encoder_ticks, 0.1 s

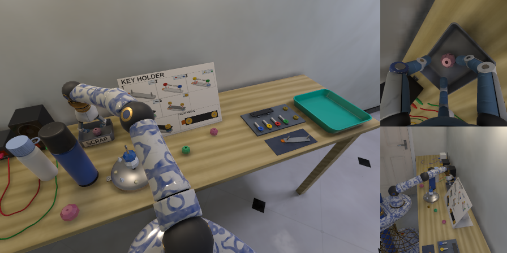R joints 31 67 56 50 -62 65 -145, 749 -144 942, 31 -12 -94, -87 36 -33, 57, tips 0 -37 147, 31 18 147, -31 18 147. Torso joints 535. Base. Camera -10 86 1563, 43 -57 -70, -80 -60 0
2401,2816,2690,2621,1343,2790,398,57,0,-37,147,31,18,147,-31,18,147,535,0,0,2048

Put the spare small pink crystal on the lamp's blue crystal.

2430,2762,2722,2666,1343,2829,441,57,0,-37,147,31,18,146,-32,18,147,535,0,0,2048
